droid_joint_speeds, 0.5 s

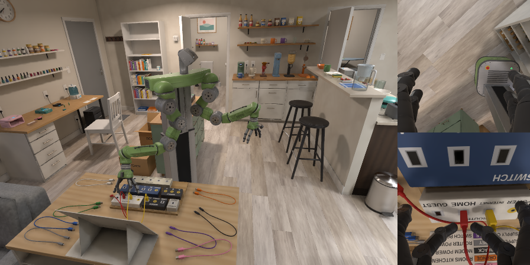R joints 90 -29 52 82 52 -101 -100, 172 -599 854, 35 -33 -87, 72 69 3, 126, tips 18 -83 142, 18 83 143, -18 18 146, -18 -18 147. L joints 34 -40 95 62 71 -160 127, 362 385 983, 0 0 -100, 0 -100 0, 126, tips 18 74 147, 18 -74 147, -18 -74 147, -18 74 147. Torso joints 736. Base. Camera 1344 -870 1775, -73 54 -43, 61 79 -4

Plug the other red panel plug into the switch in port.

[0.21, -0.32, 0.45, 0.25, 0.38, -0.61, 0.27, 0.00, 0.000, 0.000, 0.000, 0.000, 0.000, 0.000, 0.000, 0.000, 0.000, 0.000, 0.000, 0.000, 0.00, 0.00, 0.00, 0.00, 0.00, 0.00, 0.00, 0.00, 0.000, 0.000, 0.000, 0.000, 0.000, 0.000, 0.000, 0.000, 0.000, 0.000, 0.000, 0.000, 0.000, 0.000, 0.000, 0.000]
